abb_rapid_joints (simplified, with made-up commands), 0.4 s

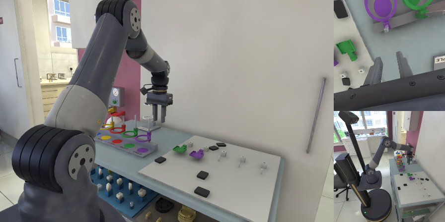R joints -14 42 65 0 71 14, 585 134 131, 3 1 -100, -1 100 0, 31. Torso joints 492. Base. Camera -121 -366 383, 81 53 -24, 55 -83 4
MoveAbsJ [-14.3,42.5,65.3,-0.1,70.6,13.7], v10, fine, tool0;
g_MoveTo 31.3;
Set_torso [492.4];
Set_base [0.0,0.0,0.0];

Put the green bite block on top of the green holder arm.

MoveAbsJ [-4.6,45.2,68.1,0.0,64.9,4.1], v300, fine, tool0;
